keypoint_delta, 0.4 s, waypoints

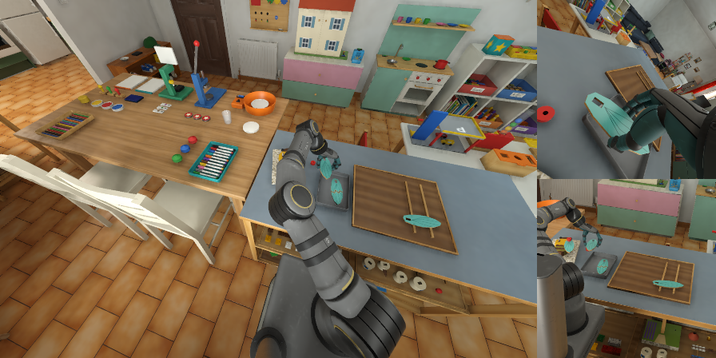R 247 579 501, 4 100 -4, 100 -4 -7, 46, tips 12 9 105, 18 68 106, 3 67 105. Base. Camera 671, 0 80 60, 100 0 0

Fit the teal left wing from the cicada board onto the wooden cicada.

R468501508515499500484500494t501507499i500496499m500497500 B500500500
